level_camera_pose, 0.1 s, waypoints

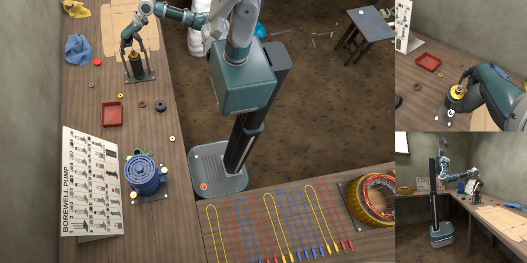R -291 1033 931, 8 94 -34, -98 1 -21, 49, tips 15 4 124, 15 91 126, 6 43 74, -10 40 65, -21 40 59. Base. Camera 2036, 2 90 43, 100 -3 0
R427758483508594466402501479049t500500500i500500500m500500500r500500500l500500500 B500500500

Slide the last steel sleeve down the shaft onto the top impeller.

R427758483507594466402501480060t500491500i500505499m500501499 B500499500
